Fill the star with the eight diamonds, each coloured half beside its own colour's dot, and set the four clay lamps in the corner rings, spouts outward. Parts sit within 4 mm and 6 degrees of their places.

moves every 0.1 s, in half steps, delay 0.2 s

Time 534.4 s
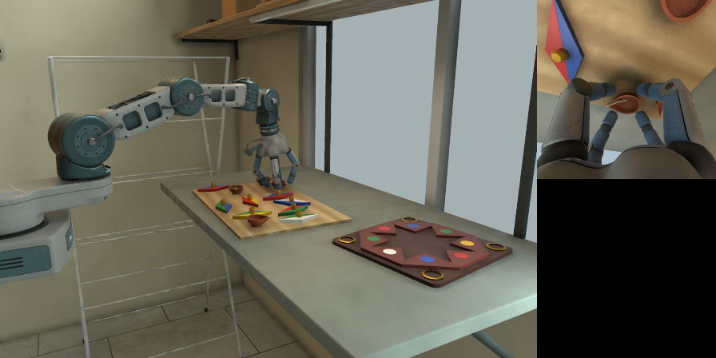C514 R507585588515598515503485599055t500463658i537500658m500537658r464500658e443515531

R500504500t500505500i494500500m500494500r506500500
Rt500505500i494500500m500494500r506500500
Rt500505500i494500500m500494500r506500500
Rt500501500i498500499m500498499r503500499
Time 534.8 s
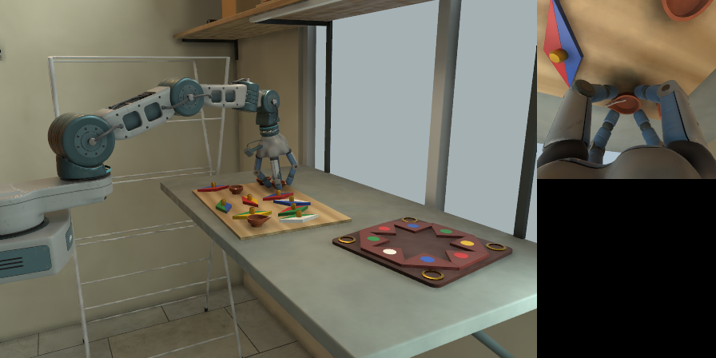C514 R507586588515598515503485599044t500468658i531500658m500531658r469500658e443516531

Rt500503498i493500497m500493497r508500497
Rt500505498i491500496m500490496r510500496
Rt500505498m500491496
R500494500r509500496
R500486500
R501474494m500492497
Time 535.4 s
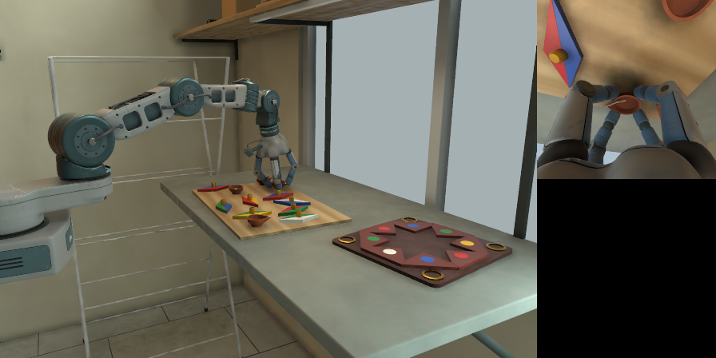C514 R507586588515598515503485599041t500470657i530500658m500529658r471500658e443516531

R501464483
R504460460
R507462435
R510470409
